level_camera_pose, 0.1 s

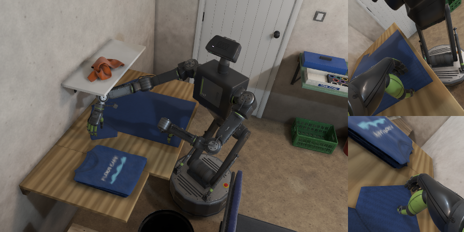R -390 1291 1327, 1 100 1, -36 1 -93, 58, tips 15 10 125, 21 83 125, 4 84 125, -12 84 122, -28 86 109. L 71 1286 1292, 0 100 0, -32 0 -95, 50, tips 15 -14 124, 21 -79 125, 4 -79 125, -12 -80 122, -27 -82 109. Base. Camera 1327, 5 65 76, 100 -7 0
R403823582501600501464501407058t500500500i500500500m500500500r500500500l500500500 L518822573500600500468500405050t500500500i500500500m500500500r500500500l500500500 B500500500

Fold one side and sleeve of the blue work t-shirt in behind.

R402824581502600501466502406051t500504500i500496500m500496500r500496500l500496500 L518823573500600500469500405045t500498500i500501500m500500501r500505500l500504500
